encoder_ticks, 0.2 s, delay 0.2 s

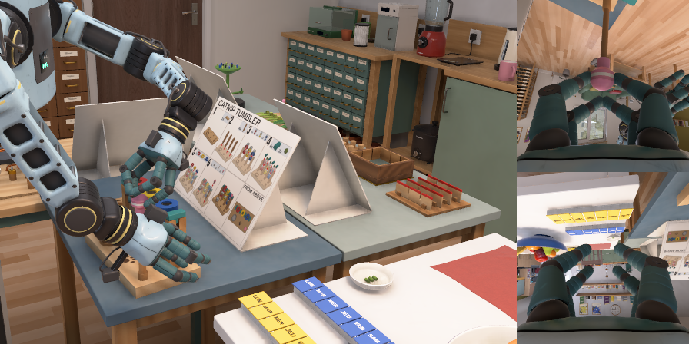R joints -10 110 -51 120 -83 -27 80, 400 -401 171, 76 26 -60, -30 95 3, 29, tips 18 -23 131, 19 23 131, -19 23 131, -19 -23 131. L joints 67 -7 -88 70 -72 66 25, 303 -222 213, -50 -49 -72, 73 -68 -5, 24, tips 18 20 129, 19 -21 130, -19 -5 124, -19 5 125. Torso joints 796. Base. Camera 361 -1252 661, 16 92 -36, 99 -16 4
1936,3302,1471,3412,1103,1746,2961,29,18,-23,131,19,23,131,-19,23,131,-19,-23,131,2814,1972,1044,2844,1227,2797,2332,24,18,20,129,19,-21,130,-19,-5,124,-19,5,125,796,0,0,2048

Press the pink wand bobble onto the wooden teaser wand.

1937,3304,1471,3413,1103,1746,2963,30,18,-23,131,19,23,131,-19,22,131,-19,-22,131,2813,1970,1045,2840,1228,2800,2330,9,18,-9,114,19,23,101,-19,20,107,-19,-20,106,796,0,0,2048
